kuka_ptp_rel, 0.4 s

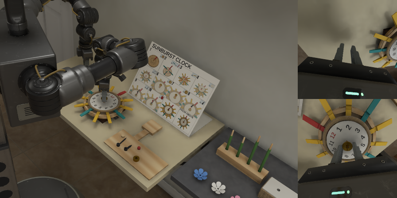R joints 93 -15 -111 92 -69 2 42, 402 83 78, 0 0 -100, -42 -91 0, 31. L joints 99 50 -118 129 -70 -8 -20, 391 321 98, 0 0 -100, -11 -99 0, 22. Torso joints 753. Base. Camera -76 -1122 1138, 40 66 -63, 89 -44 10

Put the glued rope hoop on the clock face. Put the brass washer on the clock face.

R: PTP_REL {A1 -1.45, A2 -0.30, A3 -1.14, A4 -1.19, A5 0.71, A6 -0.97, A7 -0.83}
R: GRIP(21.9)
